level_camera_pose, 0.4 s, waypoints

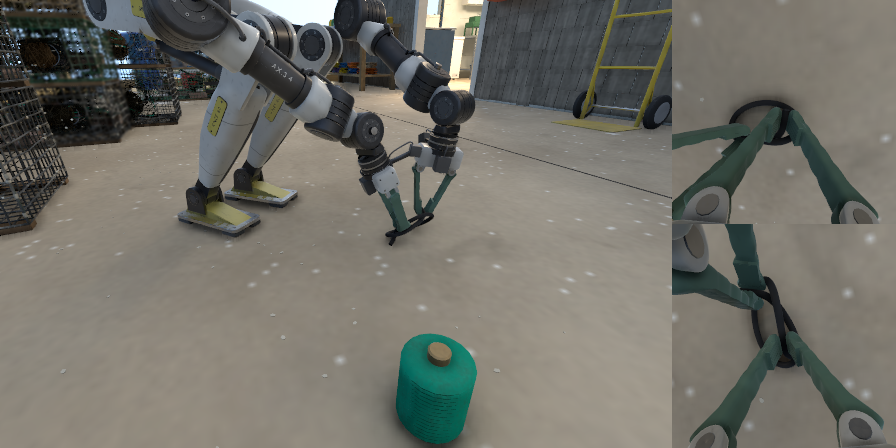R 153 353 712, 42 90 10, 26 -2 -97, 8. L 218 338 761, -13 99 6, 99 13 2, 8. Camera 402, -1 44 90, 100 1 0
R538588428542590510526498403008 L555585440487599506599513502008

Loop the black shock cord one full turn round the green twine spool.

R537591429545589491514483403000 L555584443497599511599505485000
